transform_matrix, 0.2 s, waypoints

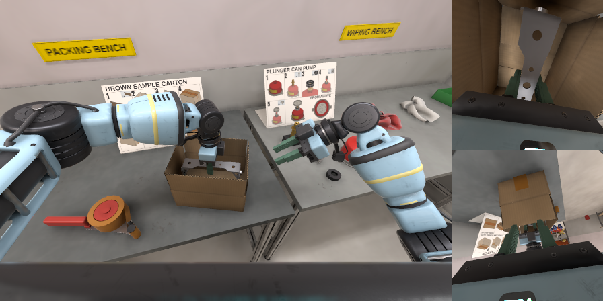R 451 -157 218, 7 74 -67, -100 10 1, 39. L 482 52 121, -1 2 -100, 99 -10 -1, 28. Base. Head 0 45. Camera 90 0 596, 71 0 -71, 0 -100 0
right matrix: -0.069 -0.995 0.069 0.451 -0.663 0.098 0.742 -0.157 -0.745 0.005 -0.667 0.218; gripper: 0.039
left matrix: 0.100 0.995 -0.008 0.482 0.995 -0.100 0.016 0.052 0.015 -0.010 -1.000 0.121; gripper: 0.028
base: 0.000 0.000 0.000
head: 0.000 0.786

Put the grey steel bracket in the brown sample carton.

right matrix: -0.070 -0.995 0.070 0.451 -0.664 0.099 0.741 -0.157 -0.744 0.005 -0.668 0.219
left matrix: 0.100 0.995 -0.005 0.482 0.995 -0.100 0.015 0.052 0.014 -0.006 -1.000 0.087; gripper: 0.000
head: 0.000 0.784
